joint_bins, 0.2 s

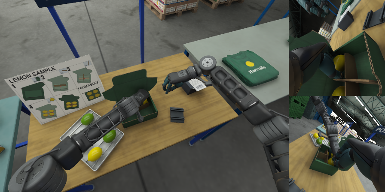R joints 34 52 -29 81 116 -74 -74, 551 -284 177, 8 41 -91, 18 89 42, 0, tips 14 40 123, 24 47 125, 6 49 125, -10 41 61. L joints 64 3 -89 66 33 -33 16, 617 -160 62, 41 0 -91, -43 88 -20, 37, tips 15 -11 125, 15 -80 125, 6 -45 62, -10 -43 56. Torso joints 376. Camera 225 -26 728, 51 -20 -83, -37 -93 0

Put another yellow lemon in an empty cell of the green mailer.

128 128 128 128 128 128 128 0 128 128 128 128 128 128 128 128 128 128 128 128 127 130 125 120 148 149 115 58 128 128 128 128 128 128 128 128 128 128 128 128 128
